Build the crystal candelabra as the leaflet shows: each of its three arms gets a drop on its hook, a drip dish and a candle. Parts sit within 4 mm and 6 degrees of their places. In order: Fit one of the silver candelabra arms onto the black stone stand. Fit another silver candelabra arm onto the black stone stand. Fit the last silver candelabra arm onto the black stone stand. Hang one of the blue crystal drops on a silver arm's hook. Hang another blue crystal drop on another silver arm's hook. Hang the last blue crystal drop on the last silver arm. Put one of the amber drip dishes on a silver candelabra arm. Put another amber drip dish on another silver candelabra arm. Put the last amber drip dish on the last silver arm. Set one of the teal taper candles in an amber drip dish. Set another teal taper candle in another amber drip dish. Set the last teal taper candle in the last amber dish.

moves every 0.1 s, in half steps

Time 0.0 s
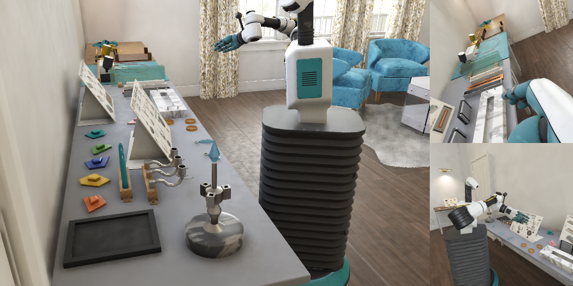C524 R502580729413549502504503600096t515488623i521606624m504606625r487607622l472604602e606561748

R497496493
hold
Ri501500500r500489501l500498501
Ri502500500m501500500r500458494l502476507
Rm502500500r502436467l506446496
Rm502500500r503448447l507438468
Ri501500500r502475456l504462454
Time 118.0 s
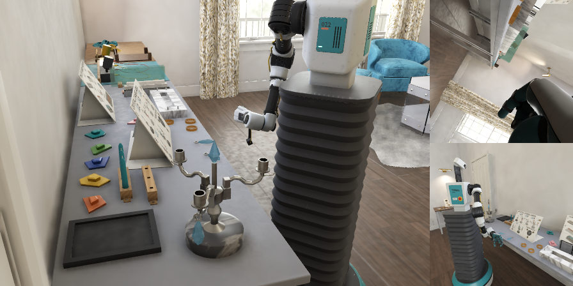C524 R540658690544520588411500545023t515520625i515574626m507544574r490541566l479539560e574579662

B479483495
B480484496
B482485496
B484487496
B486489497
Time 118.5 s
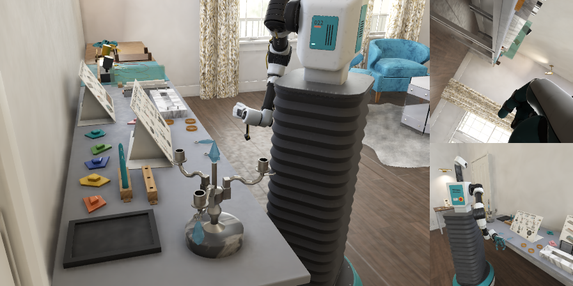C524 R540658704545520587411500546023t515520625i515574626m507544574r490541566l479539560e573579675

B488490497
B490492498
B491493498
B493494499
B495495498
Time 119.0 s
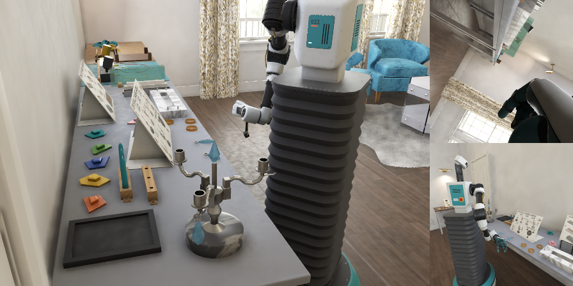C524 R539658710546520587412500547023t515520625i515574626m507544574r490541566l479539560e573579682

B497497499
R500496496
hold
hold
hold
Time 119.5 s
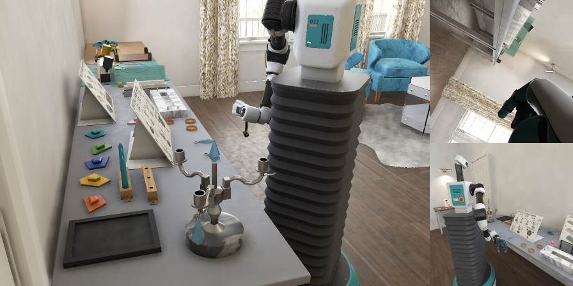C524 R539658712546520586412500547023t515520625i515574626m507544574r490541566l479539560e573579683

hold
hold
R487498485495506508500
R472498470489514513500
R455500454484522521500
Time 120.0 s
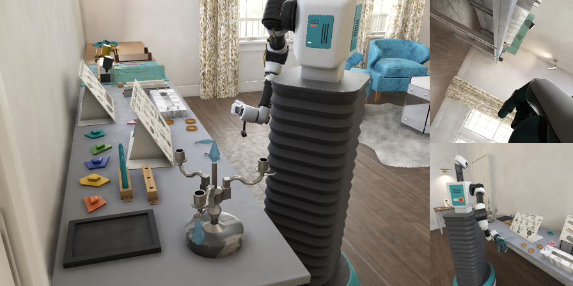C524 R537658709548525584414498550023t515520625i515574626m507544574r490541566l479539560e570579684

R448500450482524523500
R444502444480526527500
R444502442480526525500
R444502440482528525500
R447502436482528525500
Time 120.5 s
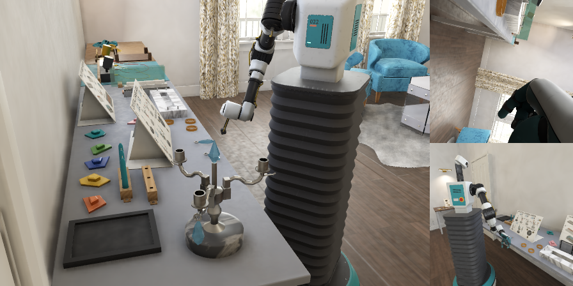C524 R524660696557549566428491569023t515520625i515574626m507544574r490541566l479539560e553578685

R447504432482528527500
R447504430482528525500
R447504428484528525500
R445502426484528525500
R443500425482528525500
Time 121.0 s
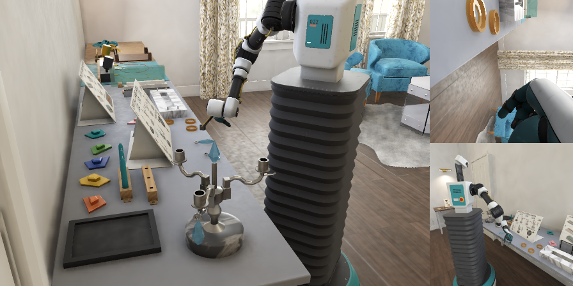C524 R511663678557569544449489585023t515520625i515574626m507544574r490541566l479539560e536577682

R443496425482528525500
R444492424482530525500
R444488422482530523500
R446488422482530523500
R447490426484530521500
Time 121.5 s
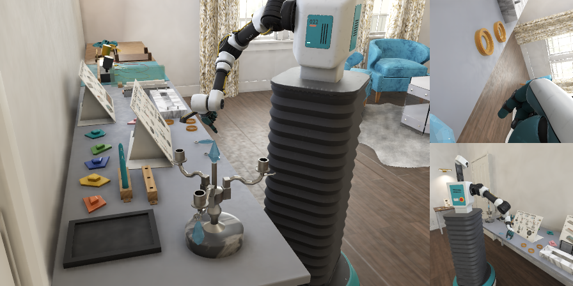C524 R498662660550584521470494595023t515520625i515574626m507544574r490541566l479539560e517571677

R457506439487526519500
R465518457491518513500
R482518477493510508500
R493506489
hold
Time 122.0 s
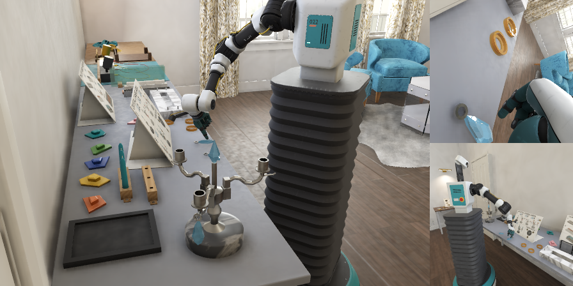C524 R489665649542591505487500599023t515520625i515574626m507544574r490541566l479539560e514574673

hold
R502506498
R502516498502498500500
R502524498
R502526496
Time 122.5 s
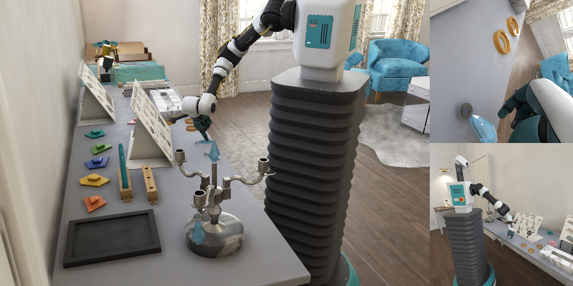C524 R490668649542591506486500599023t515520625i515574626m507544574r490541566l479539560e518580671

R502524498
R502520498t500507500i500494500
R500512498
R500506496i500494500
R500502498t500506500i500493500
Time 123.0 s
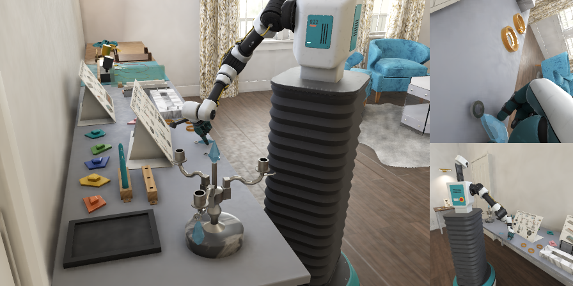C524 R490673648542591506486500599016t514525625i515569626m507544574r490541566l479539560e523586669

Rt501507499
Ri501492499
Rt501502499i501494499
Rt501506498i501490497l500500499
Rt502512497i503485496m500500497r500500497l501500497
